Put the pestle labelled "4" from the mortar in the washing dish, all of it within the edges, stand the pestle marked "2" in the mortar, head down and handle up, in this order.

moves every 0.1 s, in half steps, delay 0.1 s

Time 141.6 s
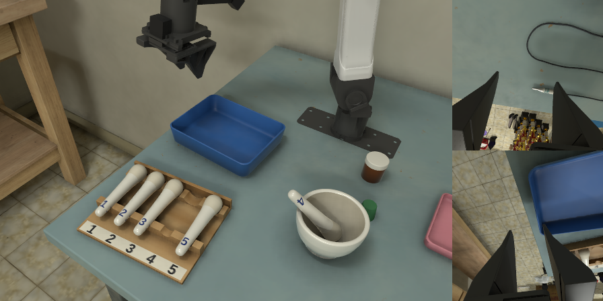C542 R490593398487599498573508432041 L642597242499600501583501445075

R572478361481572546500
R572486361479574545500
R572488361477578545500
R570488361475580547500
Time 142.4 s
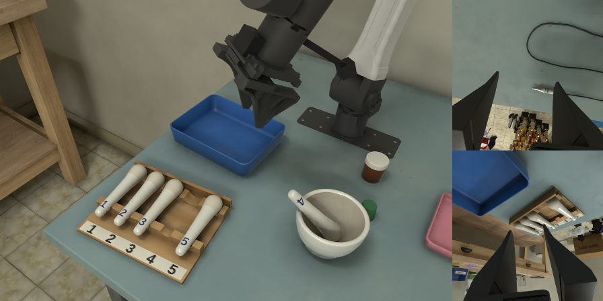C542 R517588353450587496529512405041 L642597242499600501583501445075

R568502377483586546500
R559496378478584551500
R549490394476576551500
R535490420477564543500
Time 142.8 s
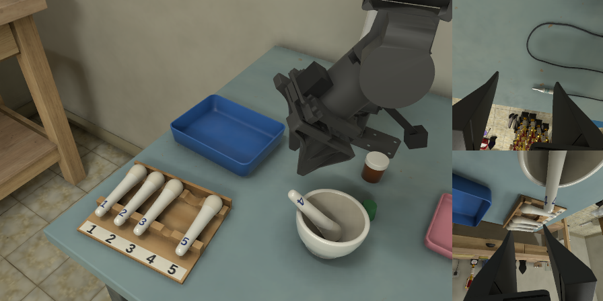C542 R528590336439579506504511401041 L642597242499600501583501445075

R520490452483550534500
hold
hold
hold
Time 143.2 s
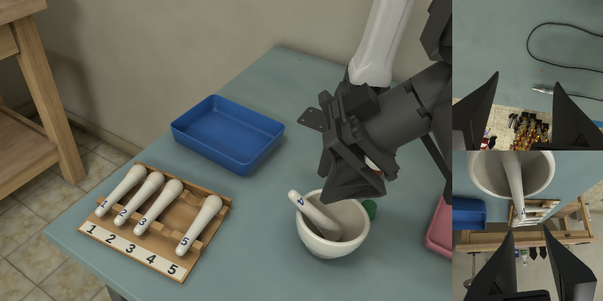C542 R533590327432572514483503402041 L642597242499600501583501445075

R490490500
R484500502497502506500
R475510506495498503500
R463524515493496505500
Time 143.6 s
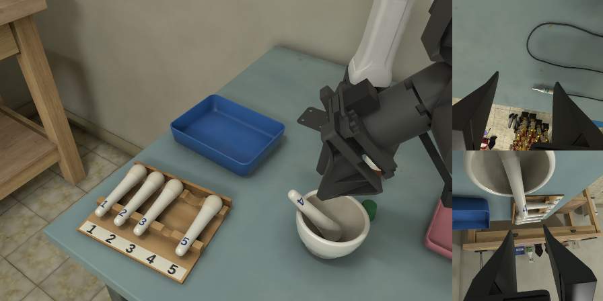C542 R532590328431570515479501402041 L642597242499600501583501445075

R454538523491498507500
R454540523
R458536510
R466530497
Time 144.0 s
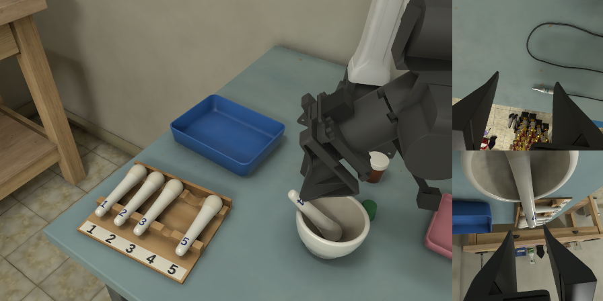C542 R527596333431571516478501402041 L642597242499600501583501445075

R473524490
hold
R485504492495498507500
hold
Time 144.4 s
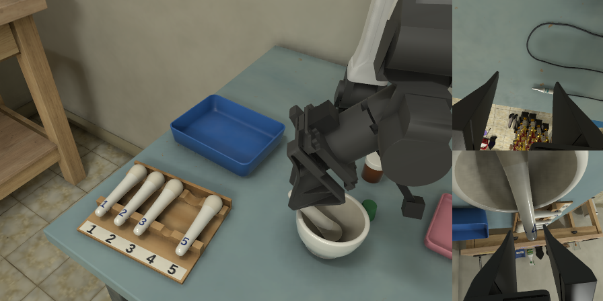C542 R525600332430570514479498402041 L642597242499600501583501445075

R490498500499500506460
hold
hold
hold
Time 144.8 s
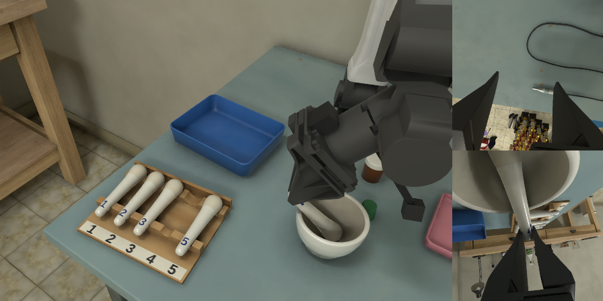C542 R525600331430570512479497402013 L642597242499600501583501445075

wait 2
R493476505500500502500
R495454505498500500500
R498426510497498493500
R498398516494498485500
R493382529492498474500
R488390553491496464500
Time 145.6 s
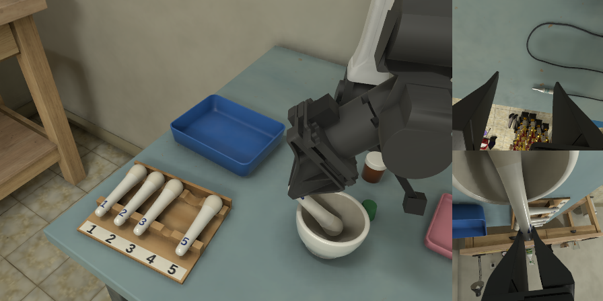C542 R524594331431572512479496402013 L642597242499600501583501445075

R477434583495494455500
R467486608496490447500
R461524623497486443500
R458550625495482441500
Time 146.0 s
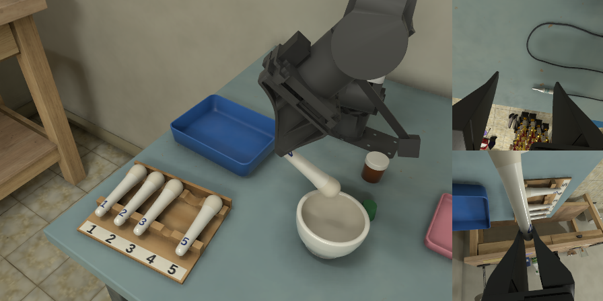C542 R518583339442580511474494404013 L642597242499600501583501445075

R459572619494476436500
R455580608490474436500
R446574601487472439500
R443570596485472441500
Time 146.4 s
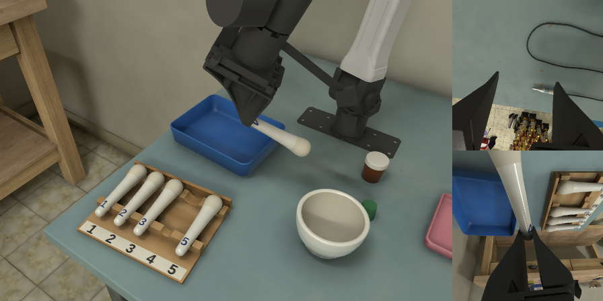C542 R510590361465593512470501405013 L642597242499600501583501445075

R447568597485474443500
R449554591482476449500
R456538576482478459500
R471526558485480467500
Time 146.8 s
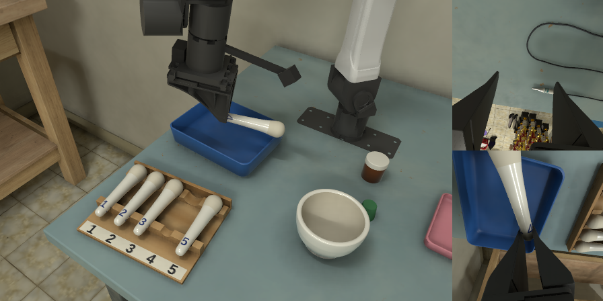C542 R501602378495600507474505404013 L642597242499600501583501445075

R489516535
hold
hold
hold
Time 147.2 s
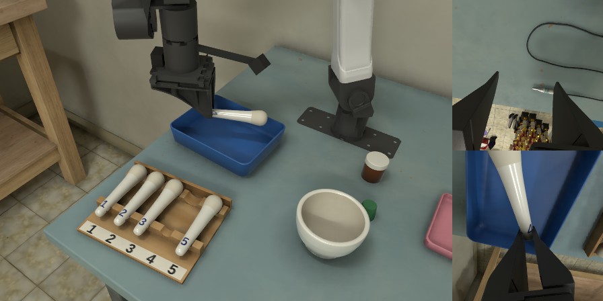C542 R498606385505600503480504402013 L642597242499600501583501445075

R498514498496496497500
R494538499496498499500
R492560501
R494580501494498497500
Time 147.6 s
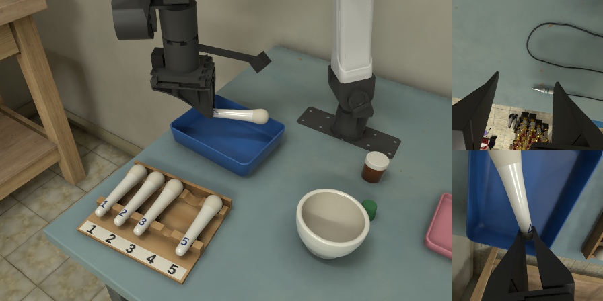C542 R498606385505600502481503402013 L642597242499600501583501445075

R498584502
R496576501
R492558501
R492544499
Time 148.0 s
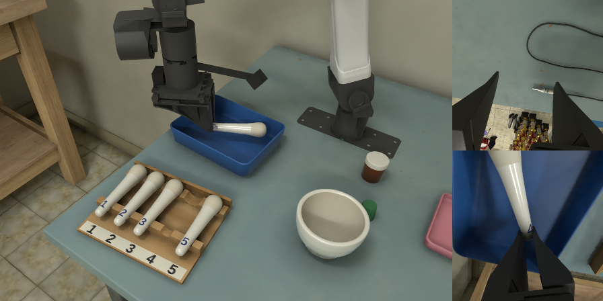C542 R498615385507600502481503402013 L642597242499600501583501445075

hold
hold
hold
R504518501496498497511
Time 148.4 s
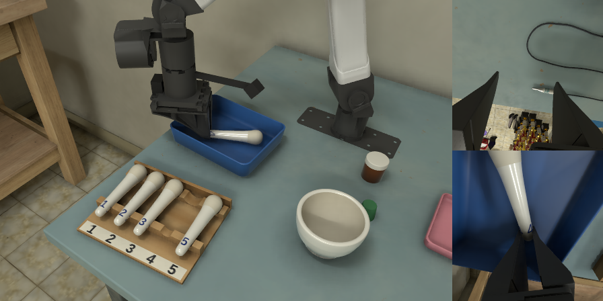C542 R496619385505600501482502402013 L642597242499600501583501445075

hold
hold
hold
hold
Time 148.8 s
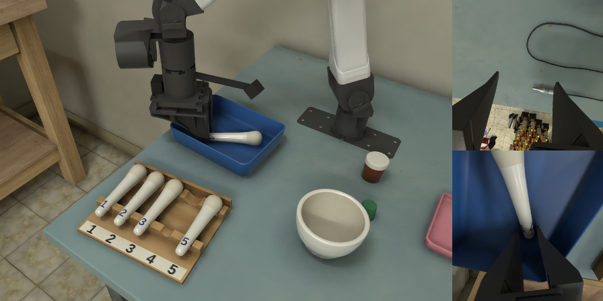C542 R496619385504600501482502402024 L642597242499600501583501445075

hold
hold
hold
R504484501498500498500
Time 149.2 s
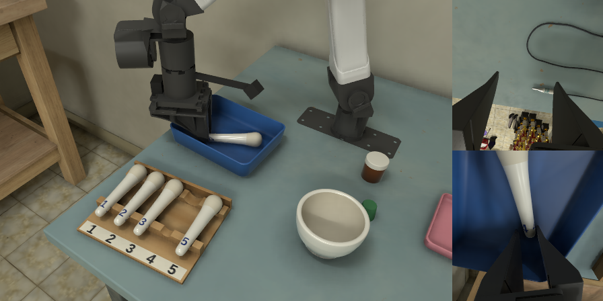C542 R496619385504600501482502402024 L642597242499600501583501445075

R500454500498498502500
R499422494498494502500
R494398485499488504507
R480400471503474505500
R476420456508458503500
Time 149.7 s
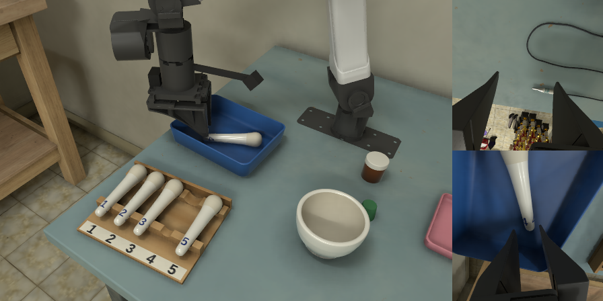C542 R495613384505600501483502401031 L642597242499600501583501445075

R472448435510440502500
R468470420512426500500
R459490415512420500500
R451502411512416500500
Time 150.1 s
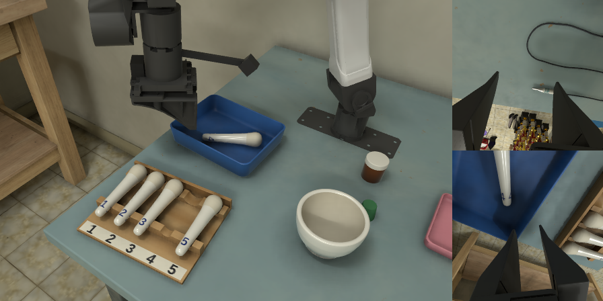C542 R489603372498600504512504401031 L642597242499600501583501445075

R445504413512416504500
R441502412511414506500
R439504414511414508500
R439508414511412508500
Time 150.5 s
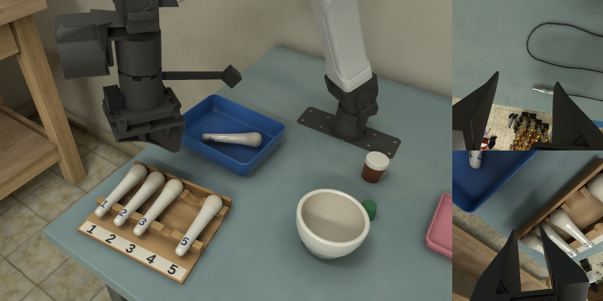C542 R482604360493600505543507410031 L642597242499600501583501445075

R440514414511414506500
R444520418513416506500
R452520432512428504500
R463518450512442502500
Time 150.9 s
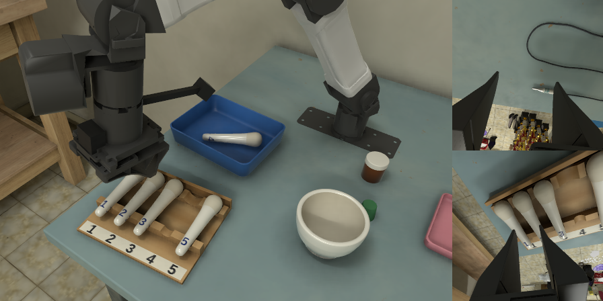C542 R473604346486599503572513431031 L642597242499600501583501445075

R476514472510458500500
hold
hold
hold
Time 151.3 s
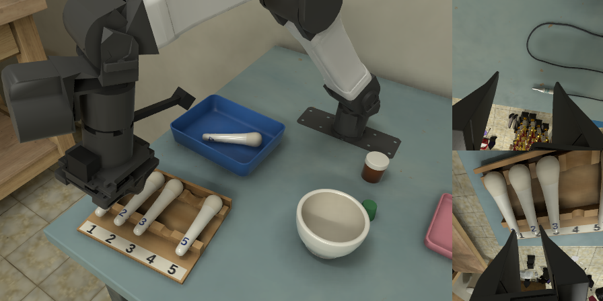C542 R470606340484599502583515446031 L642597242499600501583501445075

R489512490504494501500
R482520473501496504500
R471536455501494508500
R464552442502490510500
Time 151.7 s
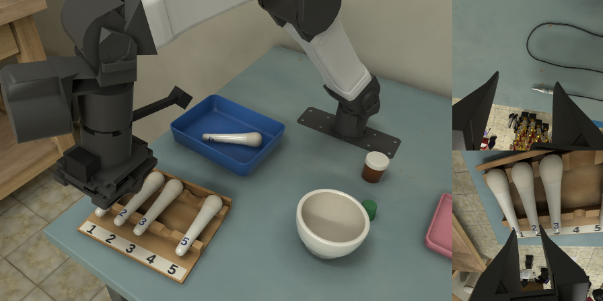C542 R468606339483599502584516448031 L642597242499600501583501445075

R466568442
R471576453503492507500
R480574473504496503500
R485564490504498501500
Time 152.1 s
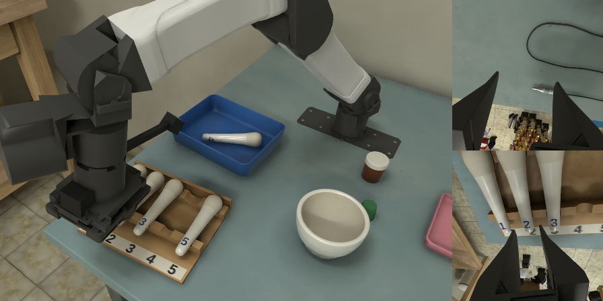C542 R466613333482598503586517451031 L642597242499600501583501445075

R488548496
hold
hold
R499528504506498499469
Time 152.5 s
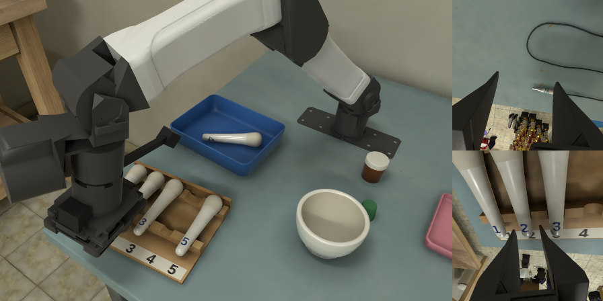C542 R465617332481598502586518451031 L642597242499600501583501445075

R499526504
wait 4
R501502504
R506476503502500498500
R517438495496500499500
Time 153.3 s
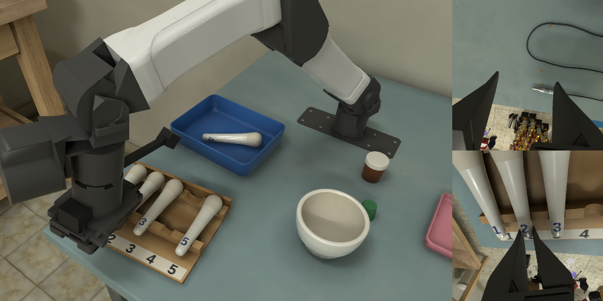C542 R465617332481598502586518451013 L642597242499600501583501445075

R533402485488502500500
R557388472479502503500
R585382461473502506500
R615382451467500507500
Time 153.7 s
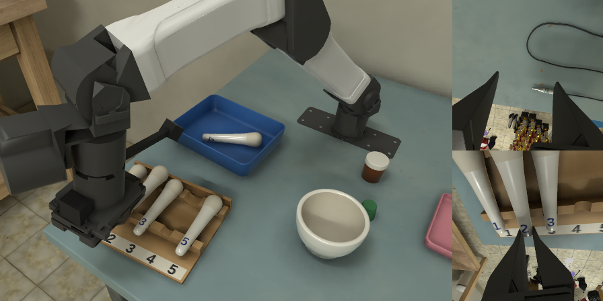C542 R467612331482598500586516451013 L642597242499600501583501445075

R639396449467500505500
R648420444465500505500
R648442444465502503500
R648454446465504501500
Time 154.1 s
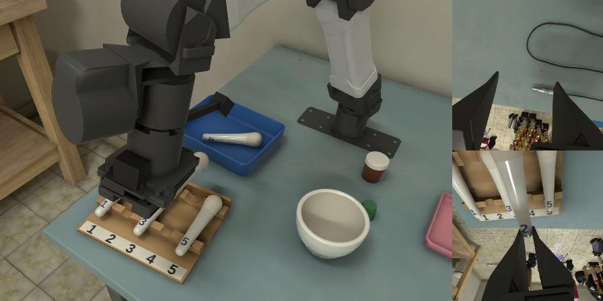C542 R489598325481597487587510452013 L642597242499600501583501445075

R646456446465506503500
R644456443463506502500
R644458443463506504500
R640462447463508506500
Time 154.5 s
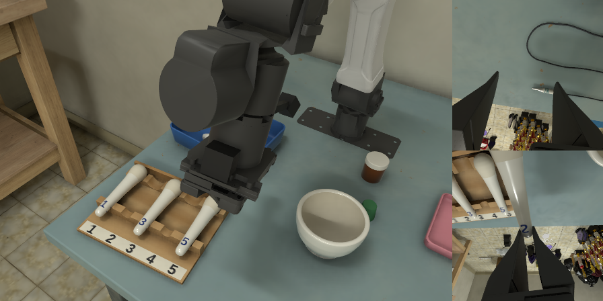C542 R508594320482596477588505452013 L642597242499600501583501445075

R631470451467510507500
R606476458471512506500
R576480465475512506500
R540484474
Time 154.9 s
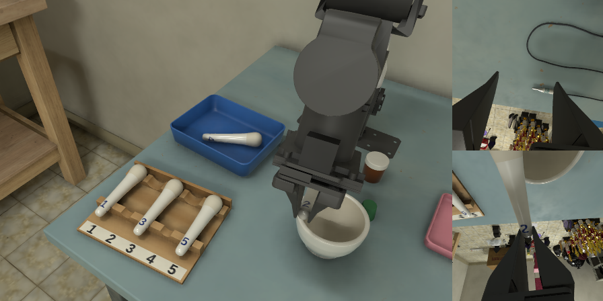C542 R528591315481592465588500453013 L642597242499600501583501445075

R517488482
hold
hold
R498492498489504506500
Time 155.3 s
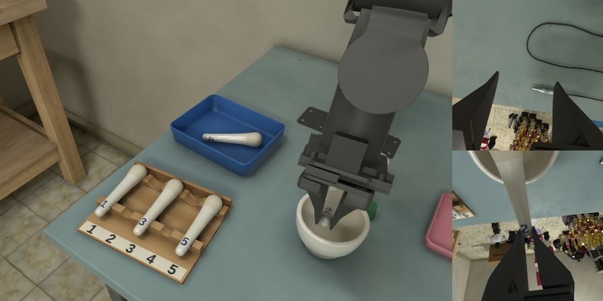C542 R532591312480590462587499450013 L642597242499600501583501445075

R502494502484502510500
R505498505474502514500
R506498501462502520500
R505496495450504525500
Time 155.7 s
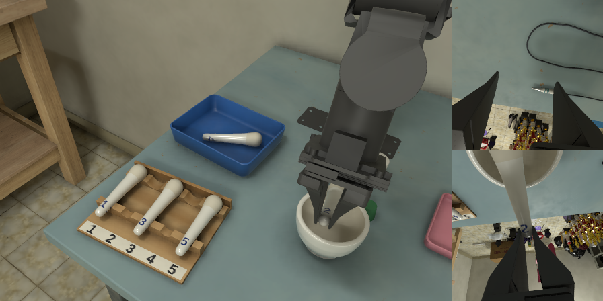C542 R532593314478589459586499450013 L642597242499600501583501445075

R500496486443504528500
R495496479441506529500
R493498479443506528500
R492504476452506523500
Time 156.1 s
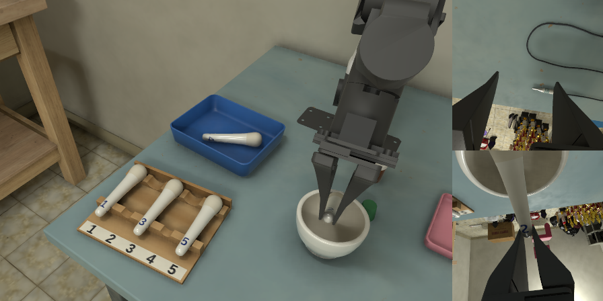C542 R534595316470577443586497450013 L642597242499600501583501445075

R490504474461504518500
R490498474467504515500
R490496474
R493490479
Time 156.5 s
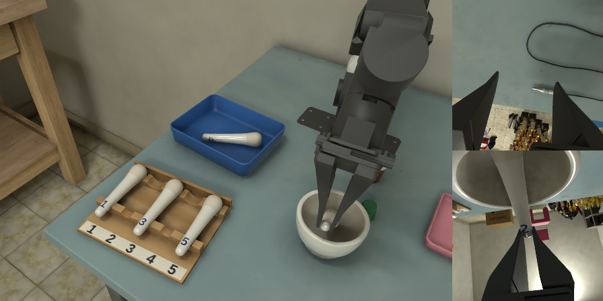C542 R534599315464566434586496449013 L642597242499600501583501445075

hold
hold
hold
R497486491491502505512
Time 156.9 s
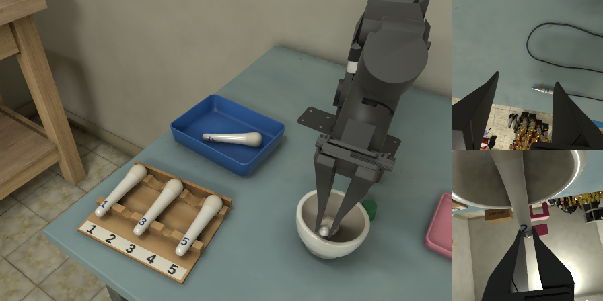C542 R533599314463563432586496449013 L642597242499600501583501445075

R499488494491502503500
hold
hold
R502494500
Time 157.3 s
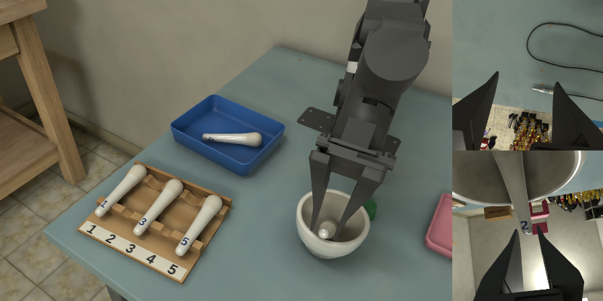C542 R533598313462562431586496449025 L642597242499600501583501445075

R508496515502502500500
R513492530507502497535
R520464542
R525432550505504497500
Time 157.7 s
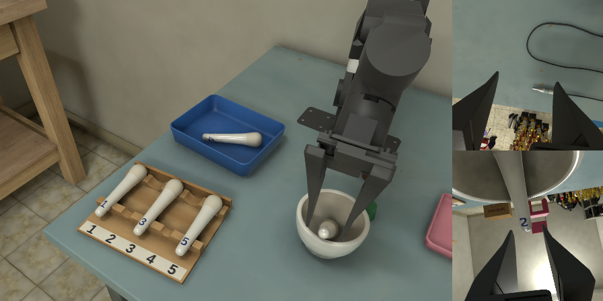C542 R533597314462562431586496450050 L642597242499600501583501445075

R528396555502504498500
R528364553
R525368550
R524398552
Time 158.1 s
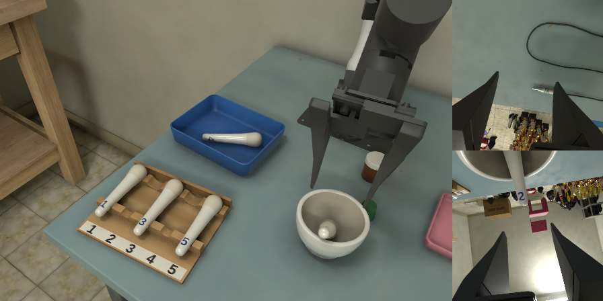C542 R537581320462559429586495450060 L642597242499600501583501445075

R519446549
hold
hold
hold
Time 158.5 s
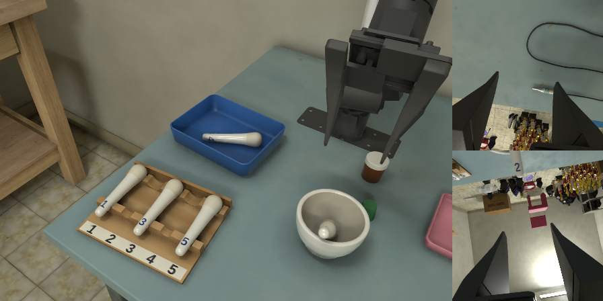C542 R539575325462562431586496449060 L642597242499600501583501445075

hold
hold
hold
hold
